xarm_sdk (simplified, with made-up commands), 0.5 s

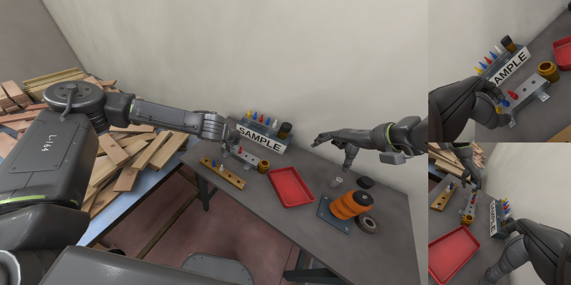R 446 -277 182, 0 0 -100, 85 53 0, 81, tips 13 -11 103, 20 89 104, 5 90 105, -9 33 56, -18 33 51. L 510 8 93, 7 -3 -100, -88 46 -8, 27, tips 12 -19 105, 20 -58 105, 5 -59 105, -9 -35 52, -18 -32 48. Base. Camera 132 11 516, 67 12 -73, 17 -98 0
right.set_servo_cartesian([445.6, -277.2, 181.7, 179.9, -0.1, 122.1])
right.set_gripper_position(850)
right.move_thumb(12.7, -10.6, 103.2)
right.move_index(19.7, 89.0, 104.3)
right.move_middle(5.5, 89.6, 105.3)
right.move_ring(-8.6, 33.4, 55.9)
right.move_little(-18.0, 32.8, 50.6)
left.set_servo_cartesian([509.6, 8.3, 93.2, -175.3, 0.2, -117.7])
left.set_gripper_position(281)
left.move_thumb(12.4, -19.5, 104.6)
left.move_index(19.9, -58.5, 104.9)
left.move_middle(5.2, -59.0, 105.1)
left.move_ring(-8.6, -34.7, 52.2)
left.move_little(-17.8, -32.3, 47.7)
base.move(0.0, 0.0, 0.0)

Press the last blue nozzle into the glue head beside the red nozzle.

right.set_servo_cartesian([445.4, -276.0, 182.1, 180.0, 0.0, 122.1])
right.move_thumb(12.5, -10.3, 103.3)
right.move_ring(-8.7, 33.5, 55.7)
right.move_little(-18.1, 33.0, 51.1)
left.set_servo_cartesian([460.4, 73.1, 53.5, -175.7, 0.1, -117.7])
left.move_thumb(12.6, -19.1, 104.6)
left.move_index(19.7, -58.6, 104.9)
left.move_middle(5.2, -59.1, 105.0)
left.move_ring(-8.6, -34.4, 55.4)
left.move_little(-17.7, -32.4, 49.0)
base.move(0.0, 0.1, 0.0)
